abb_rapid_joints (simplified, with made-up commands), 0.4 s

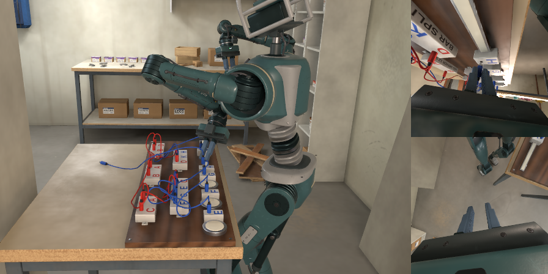R joints 142 68 -122 103 -55 111 63, 343 -347 1158, -25 12 -96, 44 90 0, 26. L joints 101 9 -124 138 -81 95 35, 201 193 933, 0 68 -74, -100 0 0, 11. Torso joints 414. Base. Camera -364 1332 1432, 42 -85 -31, -89 -45 3
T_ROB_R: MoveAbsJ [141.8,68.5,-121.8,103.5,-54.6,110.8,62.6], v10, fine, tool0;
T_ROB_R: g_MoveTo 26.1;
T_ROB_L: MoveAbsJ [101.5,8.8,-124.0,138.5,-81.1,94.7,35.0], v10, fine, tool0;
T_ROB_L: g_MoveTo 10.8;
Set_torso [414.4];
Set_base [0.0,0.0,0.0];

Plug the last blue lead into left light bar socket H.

T_ROB_R: MoveAbsJ [141.7,68.4,-121.8,103.4,-54.6,110.7,62.7], v10, fine, tool0;
T_ROB_L: MoveAbsJ [100.1,8.3,-125.5,137.7,-82.9,94.1,35.3], v30, fine, tool0;
T_ROB_L: g_MoveTo 7.1;
